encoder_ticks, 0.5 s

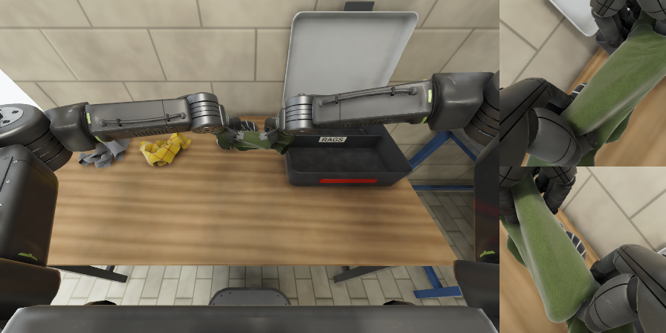R joints 107 34 -117 111 56 -53 77, 545 -65 193, 5 1 -100, 96 28 5, 1, tips 15 37 102, 16 54 104, 4 48 104, -10 49 102, -23 50 92. L joints 90 35 -96 108 52 -63 64, 550 49 193, 5 -1 -100, -94 34 -5, 1, tips 15 -36 101, 18 -51 105, 4 -48 103, -11 -47 102, -23 -48 92. Torso joints 757. Base. Head 0 52. Camera 130 0 600, 61 0 -79, 0 -100 0
3266,2432,721,3307,2681,1448,2927,1,15,37,102,16,54,104,4,48,104,-10,49,102,-23,50,92,3073,2450,956,3279,2644,1332,2774,1,15,-36,101,18,-51,105,4,-48,103,-11,-47,102,-23,-48,92,757,0,0,2048,2048,2639

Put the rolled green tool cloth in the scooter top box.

3267,2431,720,3308,2681,1449,2925,0,17,57,90,17,38,99,4,46,102,-10,48,102,-23,51,92,3074,2448,956,3278,2646,1332,2772,0,16,-56,91,17,-35,99,4,-44,102,-10,-47,102,-23,-48,92,758,0,-3,2048,2049,2639
